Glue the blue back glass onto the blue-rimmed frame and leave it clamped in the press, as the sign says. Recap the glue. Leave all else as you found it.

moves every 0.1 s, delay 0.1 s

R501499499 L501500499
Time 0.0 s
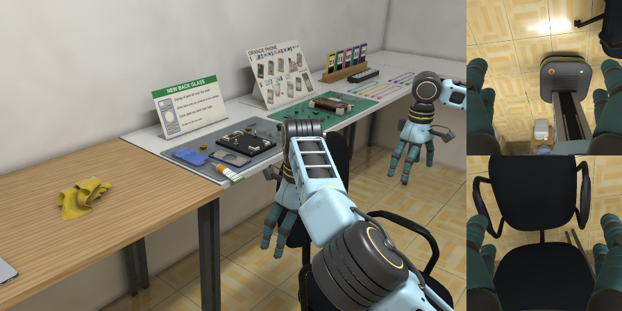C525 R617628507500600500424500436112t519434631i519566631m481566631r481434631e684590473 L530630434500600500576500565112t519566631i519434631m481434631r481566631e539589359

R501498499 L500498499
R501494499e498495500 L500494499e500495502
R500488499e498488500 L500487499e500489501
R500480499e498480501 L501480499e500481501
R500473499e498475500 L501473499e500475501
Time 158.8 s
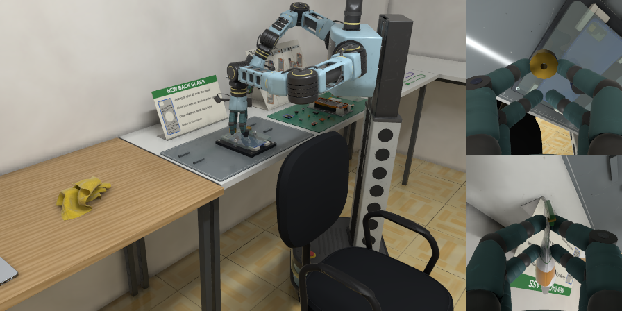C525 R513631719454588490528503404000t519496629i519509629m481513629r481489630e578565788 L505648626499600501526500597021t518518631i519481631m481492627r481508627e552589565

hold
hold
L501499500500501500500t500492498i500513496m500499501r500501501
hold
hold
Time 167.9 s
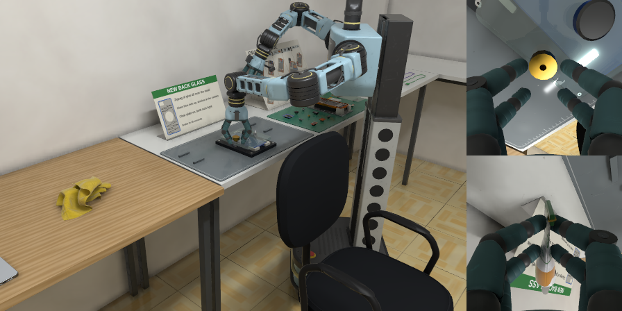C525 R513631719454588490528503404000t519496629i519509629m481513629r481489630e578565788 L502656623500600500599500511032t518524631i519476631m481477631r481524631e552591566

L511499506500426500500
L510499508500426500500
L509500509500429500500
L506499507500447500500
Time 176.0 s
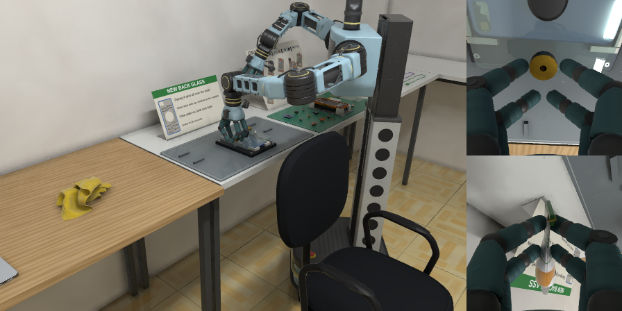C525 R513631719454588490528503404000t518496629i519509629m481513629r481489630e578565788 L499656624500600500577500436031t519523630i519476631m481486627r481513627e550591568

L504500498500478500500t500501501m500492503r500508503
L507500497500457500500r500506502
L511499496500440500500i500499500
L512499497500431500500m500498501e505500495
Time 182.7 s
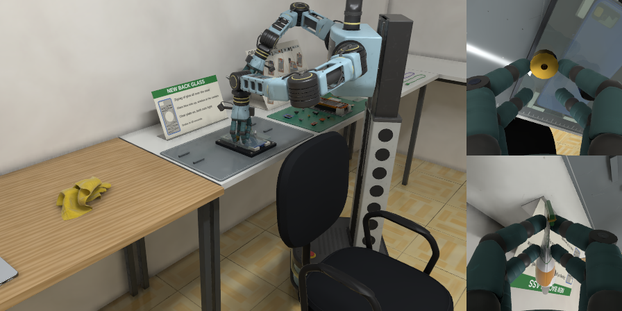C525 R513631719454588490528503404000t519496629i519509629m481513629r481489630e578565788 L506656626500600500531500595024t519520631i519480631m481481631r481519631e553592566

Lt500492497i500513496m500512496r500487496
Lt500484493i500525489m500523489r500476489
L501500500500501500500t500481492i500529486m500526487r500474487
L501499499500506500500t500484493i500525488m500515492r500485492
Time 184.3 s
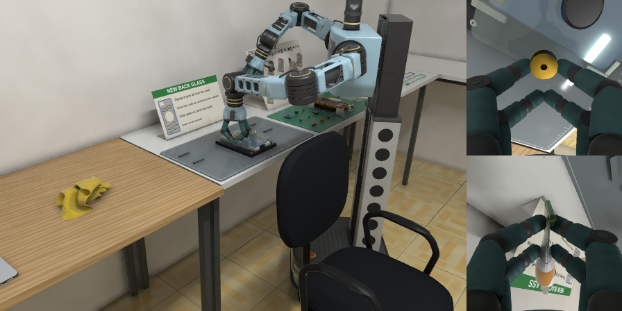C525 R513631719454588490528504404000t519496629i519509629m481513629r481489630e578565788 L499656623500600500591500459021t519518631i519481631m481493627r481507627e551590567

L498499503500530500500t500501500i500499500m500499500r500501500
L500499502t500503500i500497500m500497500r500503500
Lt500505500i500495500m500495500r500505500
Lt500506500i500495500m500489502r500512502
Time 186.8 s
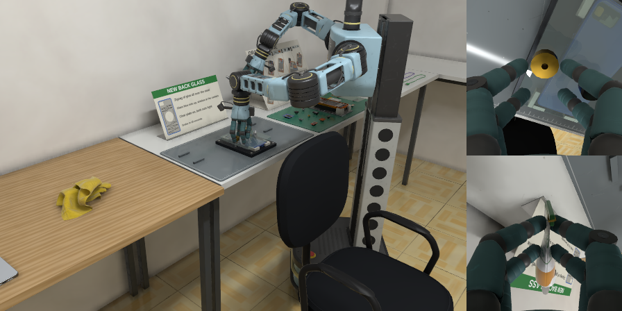C525 R513631719454588490528503404000t518496629i519509629m481513629r481489630e578565788 L506656626500600500532500595032t519524631i519476631m481476631r481524631e553592566

Lt500496500i500505500m500505500r500496500
Lt500496500i500504500m500504500r500496500
Lt500496499i500508498m500507498r500493498
Lt500487495i500521491m500520491r500480492
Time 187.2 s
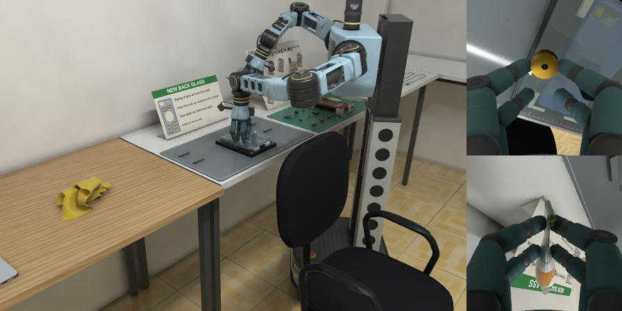C525 R513631719454588490528503404000t518496629i519509629m481513629r481489630e578565788 L506656626500600500532500595024t519520631i519480631m481482631r481519631e553592566

Lt500480491i500532483m500529484r500471485
L501499500500505501500t500482492i500529485m500521488r500479489
L500499498500513501500t500482493i500528487m500513494r500487494
L499499496500531501500t500484494i500526489m500511495r500489495
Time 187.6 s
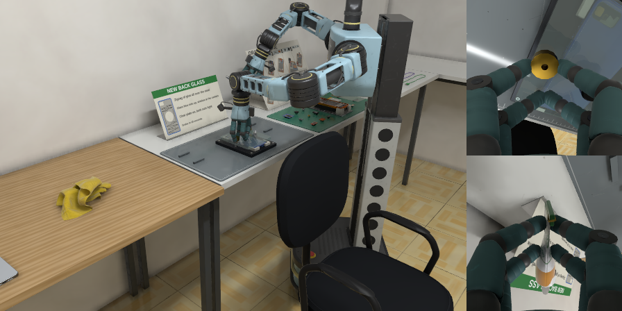C525 R513631719454588490528503404000t518496629i519509629m481513629r481489630e578565788 L506656626500600500534500594020t519518630i519482631m481495626r481506626e553592566

L497499494500548500500t500485495i500524490m500510496r500491496
L495499493500560500500t500486495i500523490m500508496r500492496
L493499493500566500500t500488496i500521491m500507497r500493497
L491499494500569500500t500489497i500520493m500505498r500495498
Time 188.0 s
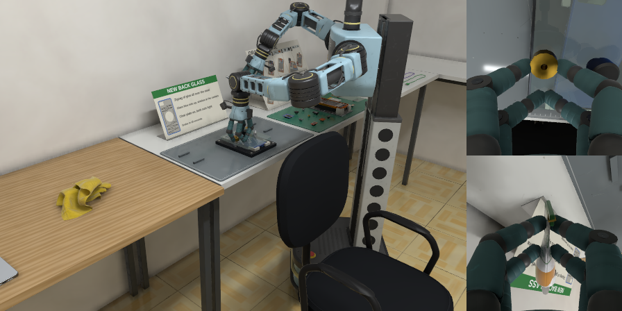C525 R513631719454588490528504404000t518496629i519509629m481513629r481489630e578565788 L505656624500600500567500575020t519518630i519481631m481495627r481506627e553592565

L490499496500570500500t500490497i500518493m500504498r500496498e496496503
L490499499500570500500t500490497i500517494m500503499r500497499e494496505
L490499501500570500500t500491497i500516494m500502499r500498499e493496506
L491500503500570500500t500492498i500515495m500501500r500499500
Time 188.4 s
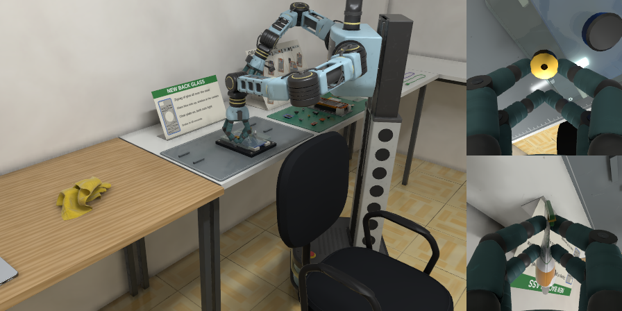C525 R513631719454588490528504404000t518496629i519509629m481513629r481489630e578565788 L502656623500600500599500512021t519518631i519481631m481494627r481507627e552591566

L491499504500567500500t500494499i500511497r500499500
L495499504500550500500t500498499i500504499m500501500r500499500
L498499503500530500500t500501500i500499500m500499500r500501500
Lt500503500i500497500m500497500r500503500
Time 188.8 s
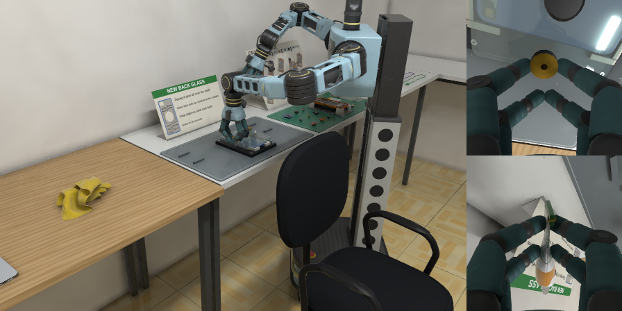C525 R513631719454588490528504404000t518496629i519509629m481513629r481489630e578565788 L499656623500600500584500446022t519519631i519481632m481494628r481508628e550590567

Lt500505500i500495500m500495500r500505500
Lt500506500i500495500m500488502r500511502
Lt500502500i500498500m500487503r500512503
Lm500489502r500510502
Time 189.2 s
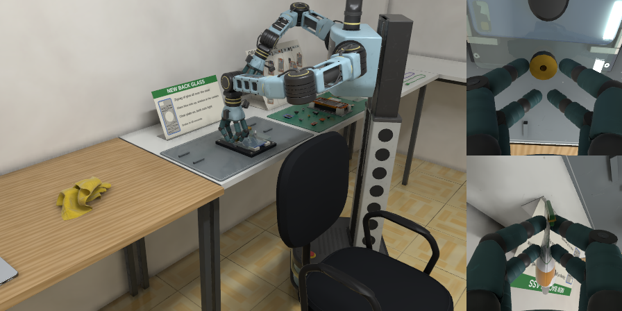C525 R513631719454588490528503404000t518496629i519509629m481513629r481489630e578565788 L499656624500600500577500437032t519524631i519476632m481488628r481513628e550590568

L501500500500497500500i500501499m500493501
L504500498500479500500m500496501r500504501
L507500497500458500500
L510499496500440500500
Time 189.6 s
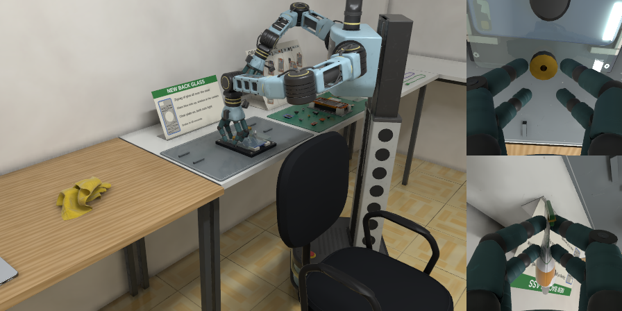C525 R513631719454588490528503404000t518496629i519509629m481513629r481489630e578565788 L499656624500600500583500444031t519524631i519476631m481477630r481523631e551590567

L512499497500431500500
L513499499500428500500m500499500
L513499502500426500500e504499496
L512500504500426500500
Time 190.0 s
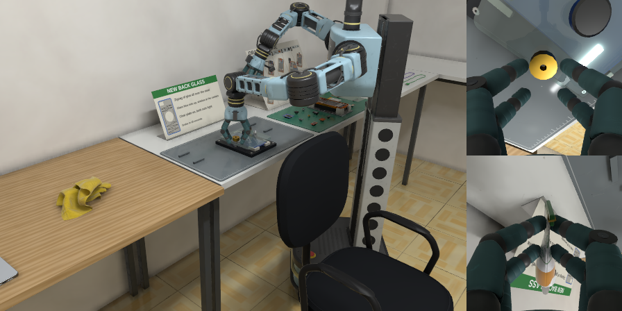C525 R513631719454588490528503404000t518496629i519509629m481513629r481489630e578565788 L502656623500600500600500501031t519524631i519476631m481476631r481524631e552591566

L511499506500426500500
L510500508500426500500
L508499509500429500500
L506500507500447500500
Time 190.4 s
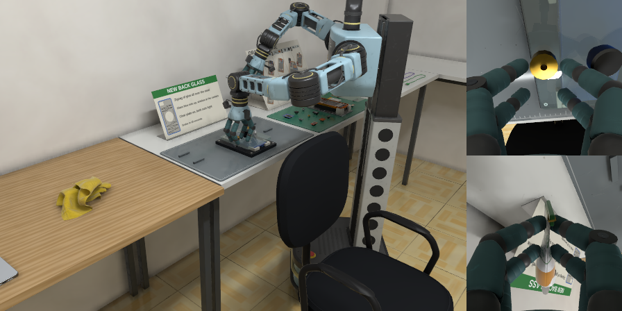C525 R513631719454588490528503404000t518496629i519509629m481513629r481489630e578565788 L505656624500600500571500571031t519524631i519476631m481476631r481524631e553591565

hold
L502499502500486500500
hold
hold
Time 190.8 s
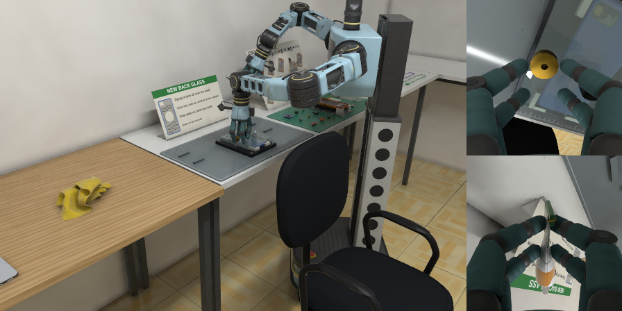C525 R513631719454588490528503404000t518496629i519509629m481513629r481489630e578565788 L506656626500600500533500595031t519524631i519476631m481476631r481524631e553592566

Rt501510495
hold
Lt500495500i500504500m500505500r500495500
hold
Lt500495500i500504500r500495500
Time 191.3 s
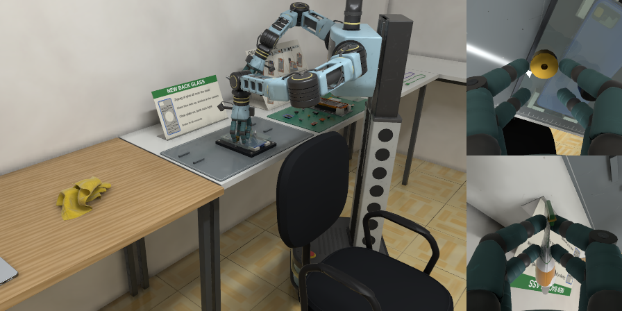C525 R513631719454588490528503404000t519496629i519509629m481513629r481489630e578565788 L506656626500600500531500595026t519521631i519478631m481479631r481521631e553592566

Lt500501500i500501500m500504500r500496500
Lt500491497i500513496m500512496r500487496
Lt500482493i500526489m500524489r500476489
L501500500500501500500t500478490i500532484m500528485r500471484
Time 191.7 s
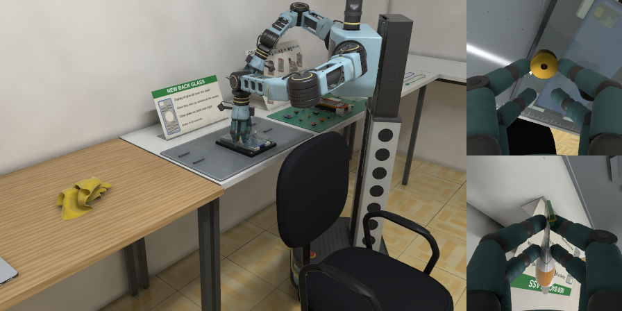C525 R513631719454588490528503404000t519496629i519509629m481513629r481489630e578565788 L506656626500600500531500595023t519519631i519480631m481487629r481512629e553592566

L500499499500506500500t500481491i500528486m500518490r500483489
L499499498500514500500t500482493i500527488m500513494r500487493
L498499495500531501500t500484494i500525489m500510495r500490495
L496499493500547501500t500485495i500523490m500509496r500491496
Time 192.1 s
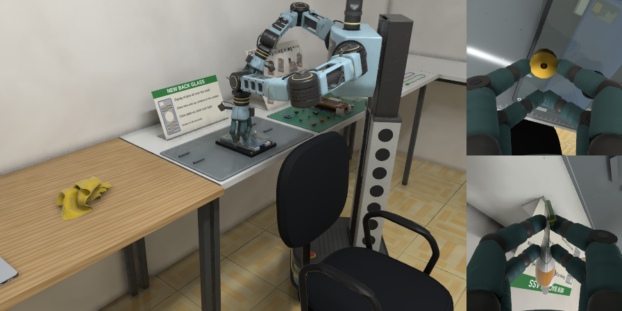C525 R513631719454588490528503404000t519496629i519509629m481513629r481489630e578565788 L506656625500600500542500591021t519518630i519481630m481494626r481505626e553592565

L494499492500560501500i500522491m500508496r500492496
L492499493500567500500t500486495i500521492m500507497r500493497
L491499495500569500500i500520492m500506497e496495503
L490499497500570500500t500487496i500519493m500505498r500494498
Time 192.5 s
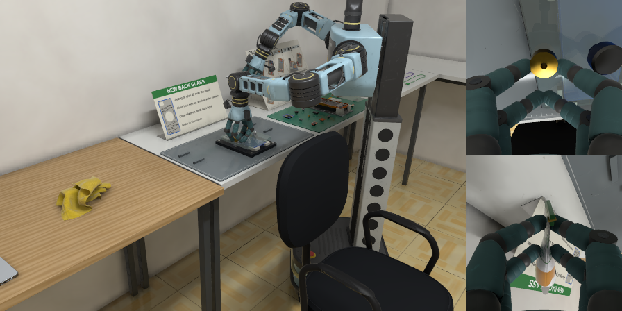C525 R513631719454588490528504404000t519496629i519509629m481513629r481489630e578565788 L504656623500600500584500554021t519518630i519481631m481494626r481505627e553592565

L489499499500570500500t500488496r500495497
L490500501500570500500i500518494m500504499r500495498
L490500503500570500500t500489497i500517494r500496498
L491500505500567500500t500492498i500513496m500503499r500498499
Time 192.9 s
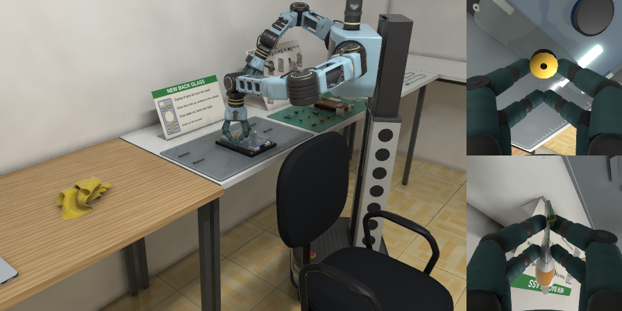C525 R513631719454588490528504404000t519496629i519509629m481513629r481489630e578565788 L500656623500600500597500476022t519518631i519480631m481493627r481506627e551590566

L494499505500550500500t500497499i500505498m500501499r500499499
L498499504499530500500t500501500i500499500m500499500r500501500
Lt500503500i500497500m500497500r500503500
Lt500505500i500496500m500495500r500505500
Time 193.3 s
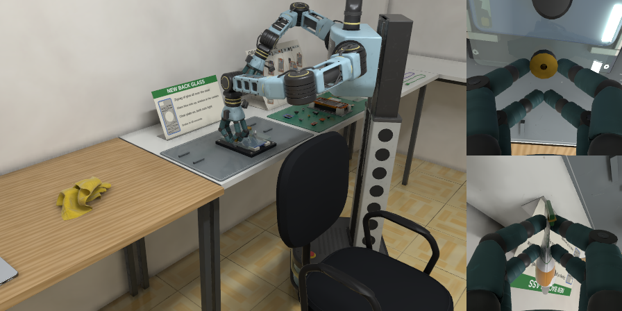C525 R513631719454588490528504404000t519496629i519509629m481513629r481489630e578565788 L499656624500600500579500438025t519520631i519478631m481492627r481507627e550590568

Lt500505500i500495500m500489502r500512502
Lt500502500i500498500m500488503r500513503
Li500501500m500490503r500511503
L501500499500497500500i500501500m500493502r500507502
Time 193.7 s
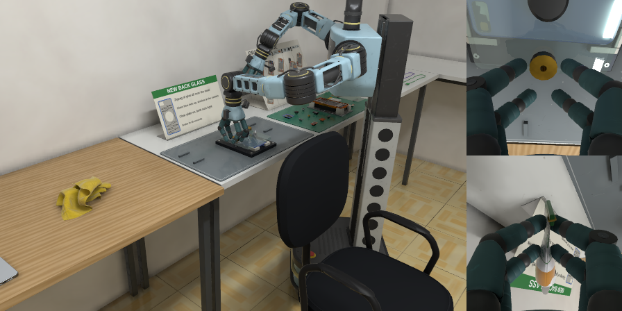C525 R513631719454588490528503404000t519496629i519509629m481513629r481489630e578565788 L499656624500600499577500437034t519524631i519475631m481482629r481518629e550590568

L504500498500479500500i500501500r500504501
L507500496501458500500
L510499496501440501500
L512499497500431501500e506500494
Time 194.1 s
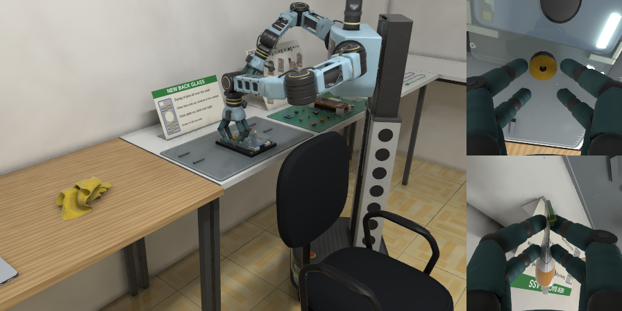C525 R513631719454588490528503404000t519496629i519509629m481513629r481489630e578565788 L500656623500600500593500464032t519524631i519476631m481477631r481523631e551591567

L513499500500427500500m500499500e505499495
L513500502500426500500e503499497
L512499504500426500500
L511499506500426500500
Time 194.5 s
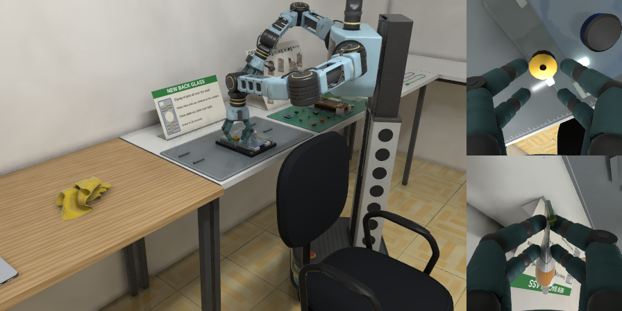C525 R513631719454588490528503404000t519496629i519509629m481513629r481489630e578565788 L504656623500600500592500539032t519524631i519476631m481476631r481523631e553591565

L510499508500426500500
L508500509500429500500
L506500507500447500500
hold
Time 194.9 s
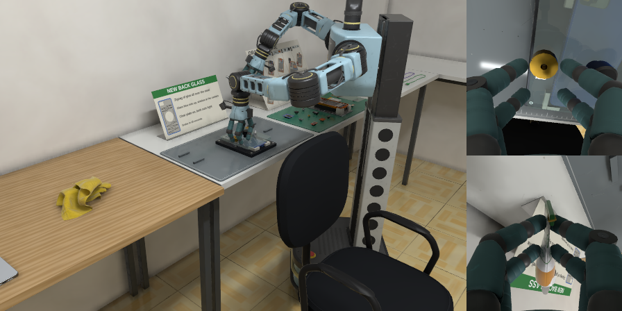C525 R513631719454588490528503404000t519496629i519509629m481513629r481489630e578565788 L506656625500600500543500591032t519524631i519476631m481476631r481523631e553592566

L502499502
hold
hold
hold
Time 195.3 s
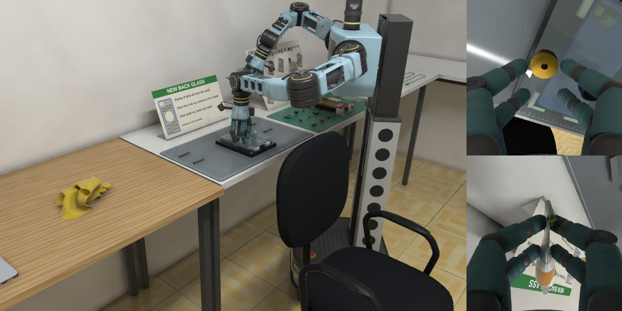C525 R513631719454588490528503404000t519496629i519509629m481513629r481489630e578565788 L506656626500600500531500595032t519524631i519476631m481476631r481523631e552592566

L501500500500500501500t500495500i500505500m500504500r500496500
hold
Lt500495500i500505500m500504500r500496500
Lt499500500i500505500m500504500r500496500
Lt500499500i500501500m500500501r500500501
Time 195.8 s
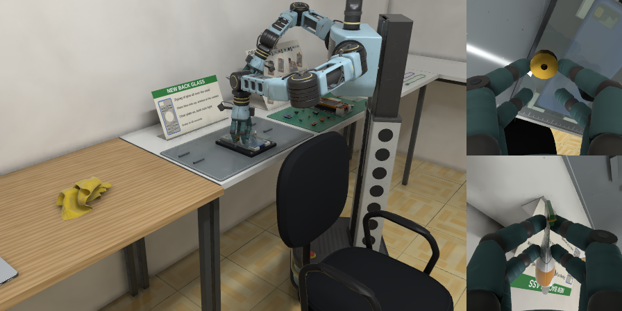C525 R513631719454588490528503404000t519496629i519509629m481513629r481489630e578565788 L506656626499600500531500595024t519520631i519480631m481480631r481519631e553592566

Lt500490497i500514495m500512496r500488496
Lt500481492i500526488m500524489r500476489
Lt500479491i500530485m500527486r500473486
L501499500500501500500t500483492i500526487m500515492r500485492
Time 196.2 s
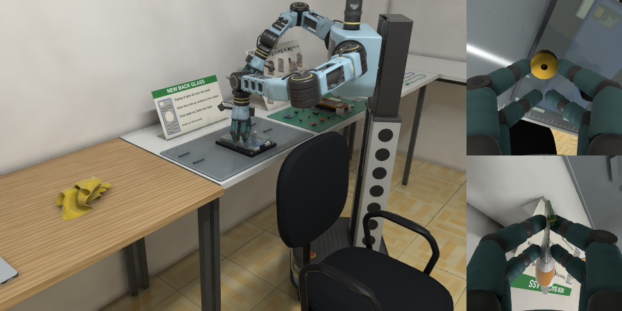C525 R513631719454588490528503404000t519496629i519509629m481513629r481489630e578565788 L506656626500600500531500595020t519518630i519482631m481494626r481505626e553592566

L501499499500506500500t500486495i500523490m500507497r500493497
L500499497500514500500t500487495i500520491m500505498r500495498
L499499495500530500500t500488496i500519492m500504498r500496498
L497499493500547500500t500489496i500518492m500503498r500497498
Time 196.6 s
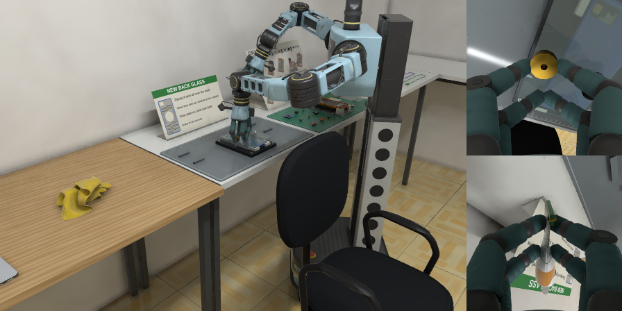C525 R513631719454588490528503404000t519496629i519509629m481513629r481489630e578565788 L506656626500600500539500592020t519518630i519482631m481494626r481506626e553592566

L495499492500560500500i500517493m500503499r500497499
L493499493500566500500m500502499r500498499
L491499494500569500500t500490496e497496502
L490499496500570500500e495496504
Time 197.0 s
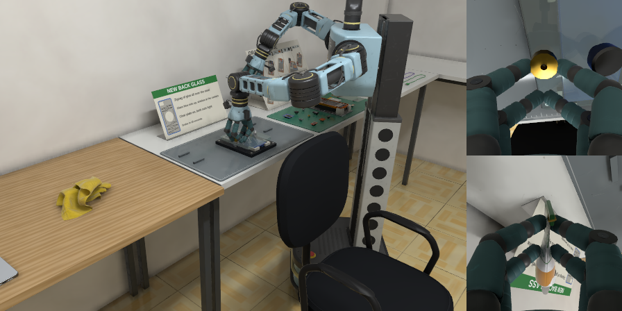C525 R513631719454588490528503404000t519496629i519509629m481513629r481489630e578565788 L504656623500600500584500555021t519518630i519481631m481493627r481506627e553592565

L490499498500570500500e494496505
L490499500500570500500e493496506
L490499502500570500500t500489496i500518493m500504498r500496498
L491499504500567500500t500491498i500514495m500503499r500497499
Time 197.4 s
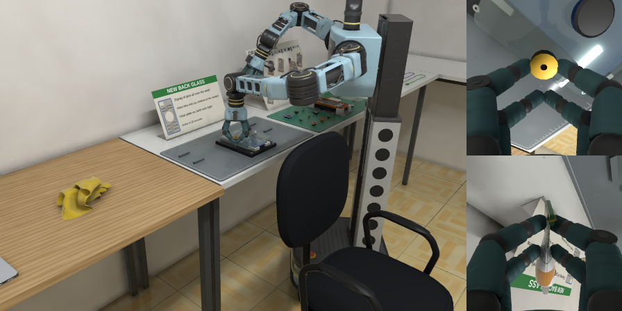C525 R513631719454588490528504404000t519496629i519509629m481513629r481489630e578565788 L501657623500600500599500485021t519518630i519481631m481493627r481506627e552590566

L494499504500550500500t500497500i500505499m500501500r500499500
L498498503500530500500t500501500i500499500m500499500r500501500
Lt500503500i500497500m500497500r500503500
L501499501t500504499i500496499m500495500r500505500
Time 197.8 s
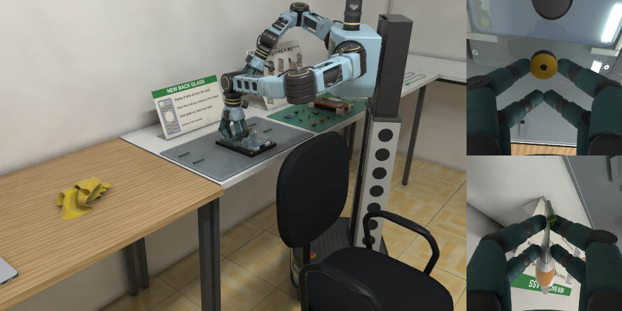C525 R513631719454588490528503404000t519496629i519509629m481513629r481489630e578565788 L499656624500600500578500438025t519520631i519479631m481492627r481508627e550590568

hold
Lt500501500i500498500
Li500500501m500493502r500508502
L501499500500497501500t500501501m500491503r500510503
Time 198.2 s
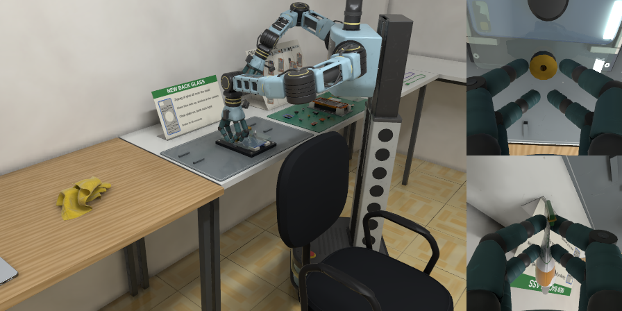C525 R513631719454588490528503404000t519496629i519509629m481513629r481489630e578565788 L499656624500600500577500437030t519523630i519476631m481488627r481512627e550590568

L504499498500479501500m500491503r500510503
L507499497500458500500i500499500m500493503
L510499496500440500500i500499500r500504502
L512500497500431500500m500497501r500503501
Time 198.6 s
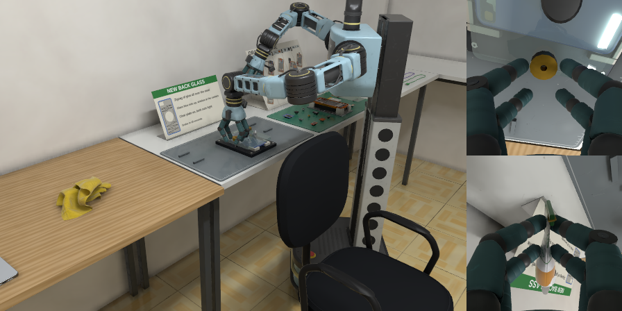C525 R513631719454588490528503404000t519496629i519509629m481513629r481489630e578565788 L500656623500600500590500456031t519523631i519476631m481478631r481522630e551590567

L513500499500427500500
L513500501500426500500
L512499504500426500500
L512500506500426500500e501500499
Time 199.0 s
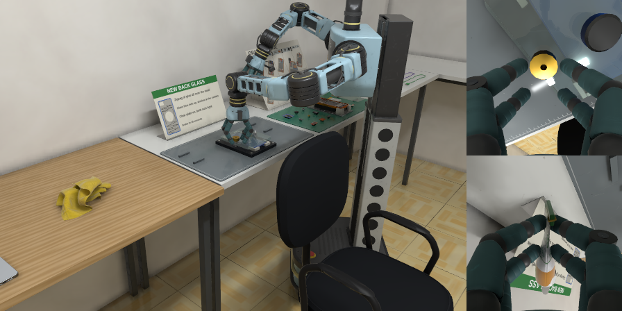C525 R513631719454588490528503404000t519496629i519509629m481513629r481489630e578565788 L503656623500600500592500539032t519524631i519476631m481476631r481524631e553591565

L510499508500426500500
L508499509500429501500
L506499507501447500500
hold
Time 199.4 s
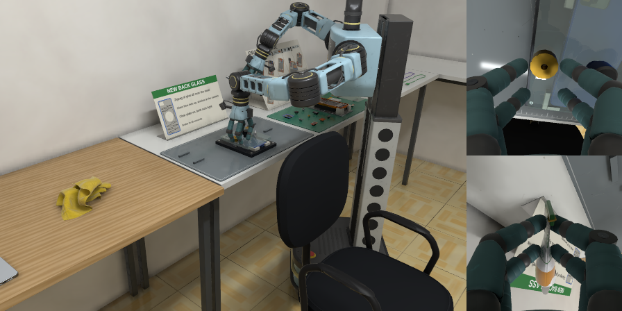C525 R513631719454588490528503404000t519496629i519509629m481513629r481489630e578565788 L506656625500600500549500587032t519524631i519476631m481476631r481524631e553591565

L502500502500486500500
hold
hold
hold
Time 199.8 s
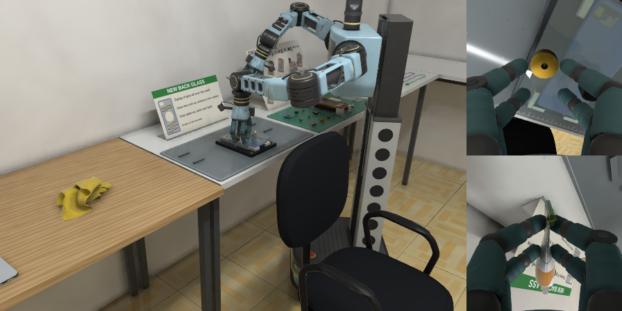C525 R513631719454588490528503404000t519496629i519509629m481513629r481489630e578565788 L506656626500600500531500595032t519524631i519476631m481476631r481524631e552592566

L501499500
Lt500495500i500506500m500505500r500495500
hold
Lt500495500i500506500m500505500
Lt500499500i500501500m500502500
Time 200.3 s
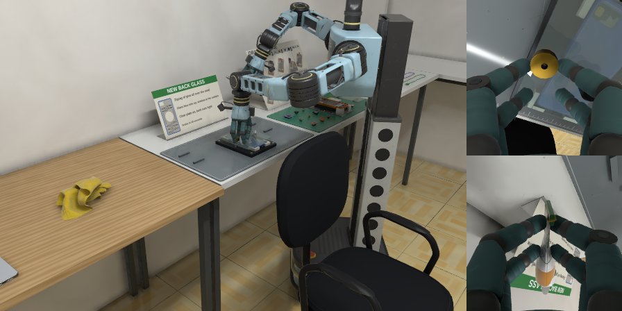C525 R513631719454588490528503404000t519496629i519509629m481513629r481489630e578565788 L506656626500600500531500595025t519520631i519479632m481480631r481520631e552592566

Lt500491497i500515495m500513496r500488496
Lt500483493i500527488m500524489r500476490
L501499500500501500500t500481491i500530485m500526487r500474487
L500499499500506500500t500484493i500525488m500514493r500486493
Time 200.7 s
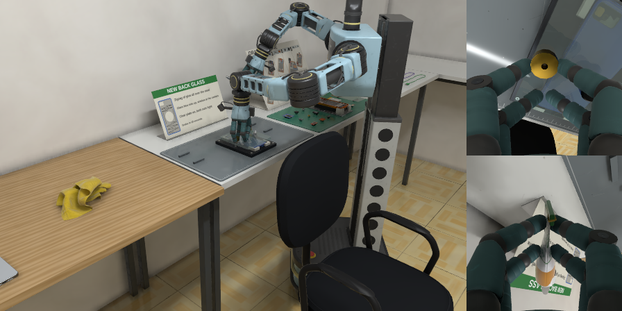C525 R513631719454588490528503404000t519496629i519509629m481513629r481489630e578565788 L506656626500600500531500595021t519518631i519482631m481494626r481506626e552592566

L500499498501514500500t500485494i500524489m500508496r500492496
L498498495501531500500t500486495i500522491m500506497r500494497
L496499493501547500500t500487496i500520492m500505498r500495498
L494499493500560501500t499488496i500519492m500504498r500496498
